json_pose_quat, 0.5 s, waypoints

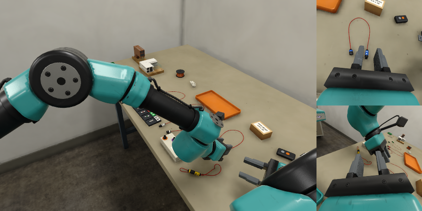R 605 -389 94, 0 100 0, 87 0 50, 34. L 695 -298 52, 76 -35 -56, -42 -91 0, 29. Camera 165 -393 600, 67 45 -59, 54 -84 -4
{"right": {"position": [0.605, -0.389, 0.094], "rotation": [0.354, -0.352, -0.613, -0.613], "gripper": 0.034}, "left": {"position": [0.695, -0.298, 0.052], "rotation": [0.100, 0.861, -0.191, 0.461], "gripper": 0.029}}

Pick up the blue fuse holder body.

{"right": {"position": [0.605, -0.389, 0.093]}, "left": {"position": [0.700, -0.299, 0.044], "rotation": [0.101, 0.861, -0.189, 0.461], "gripper": 0.022}}
